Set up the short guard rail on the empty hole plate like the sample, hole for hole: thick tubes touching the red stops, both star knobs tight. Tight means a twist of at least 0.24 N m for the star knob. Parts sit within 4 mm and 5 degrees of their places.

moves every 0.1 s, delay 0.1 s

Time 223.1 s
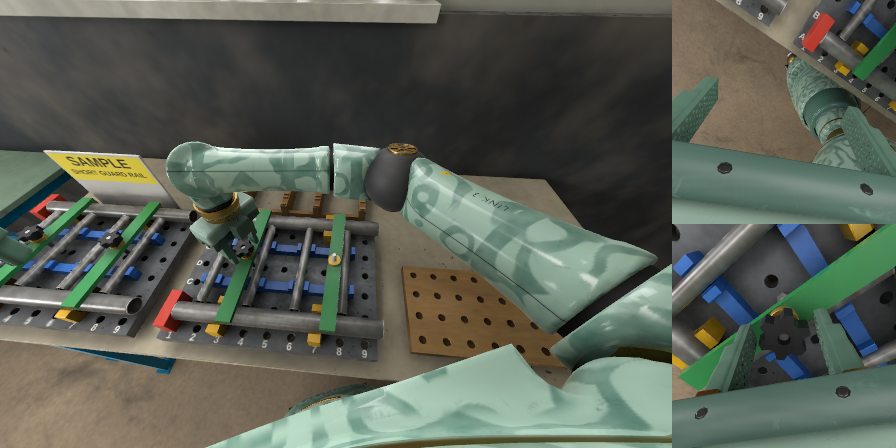C551 R453605316500600500540500592052e525550311 L404550275500600499596501526110e373503210 E485551

R501500500501449500500
R501499500501449500500
R500499499501449500500
R500500499501449500500
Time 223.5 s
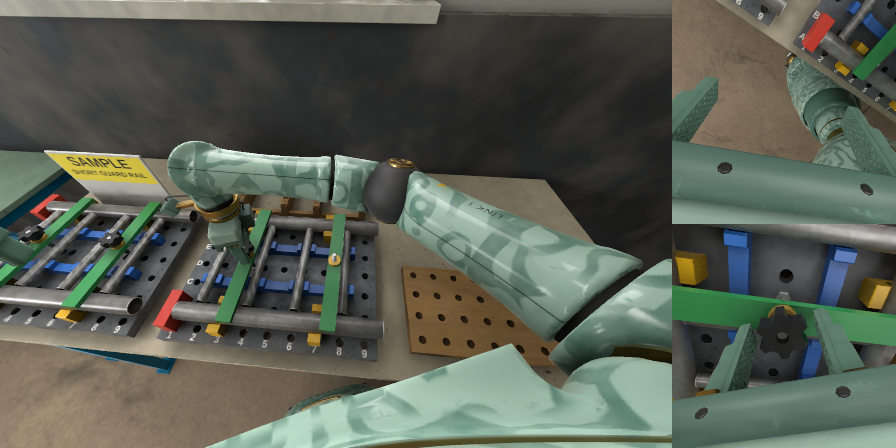C551 R453605316500600500464500593052e524555309 L404550275500600499596501526110e373503210 E485551

R500500500500449500500
R500500500500449500500
R500500499501449500500
R501499499501449501500
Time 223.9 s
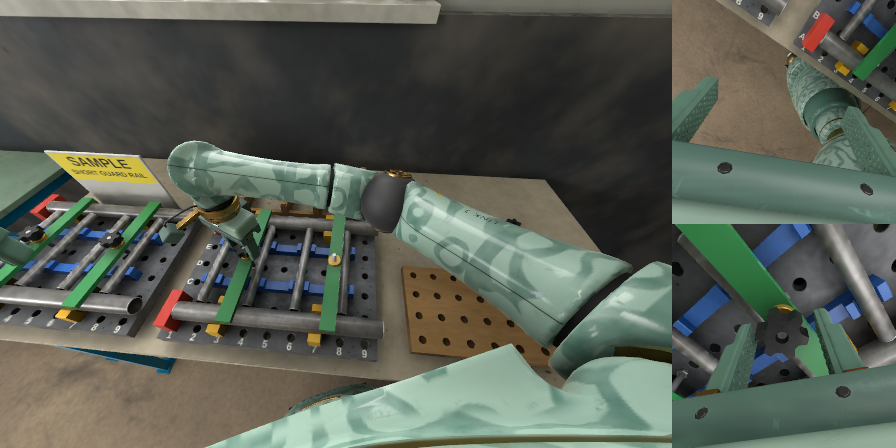C551 R452606316500600500409500541052e524558308 L404550275500600499596501526110e373503210 E485551

R501499500500450500500e499511495
R501500501500450500500
R500500500501449500500
R500499499501449501500
